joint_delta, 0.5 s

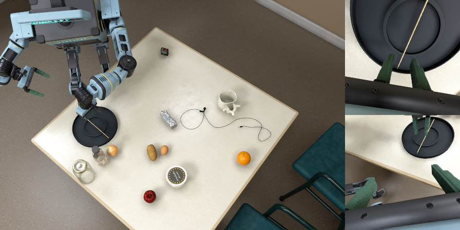R joints 90 44 -21 123 -81 90 -8, 466 -155 203, 17 73 -67, 97 -25 -3, 110. L joints 119 11 -68 68 -98 102 -79, 612 44 75, -6 -13 -99, 72 -69 4, 32. Torso joints 245. Base. Camera 1592 399 1680, -49 5 -87, 16 99 -3

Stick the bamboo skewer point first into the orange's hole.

R499500501500500500500500 L502448442469446485451500 B500500500
